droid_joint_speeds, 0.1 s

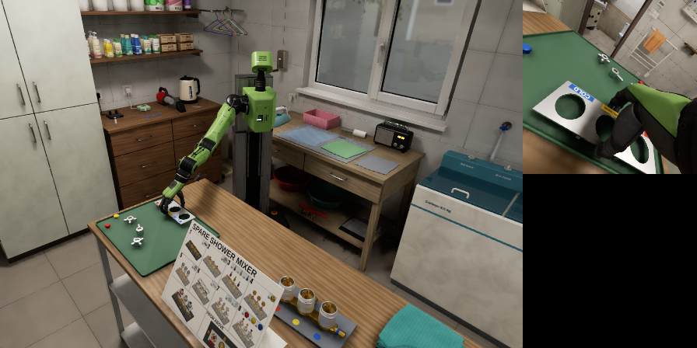R joints 47 35 51 -74 41, 613 -566 853, 0 0 -100, 47 -88 0, 75, tips 15 2 125, 24 91 126, 6 92 125, -10 40 64. Torso joints 637. Base. Camera 2017 -558 1775, -85 25 -47, 27 96 3

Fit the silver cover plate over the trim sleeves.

[0.02, 0.02, 0.09, -0.11, -0.02, 0.38, 0.000, 0.000, 0.000, -0.002, -0.011, 0.000, 0.000, 0.000, 0.000, 0.000, 0.001, -0.016, 0.000, 0.000, 0.000, 0.00]
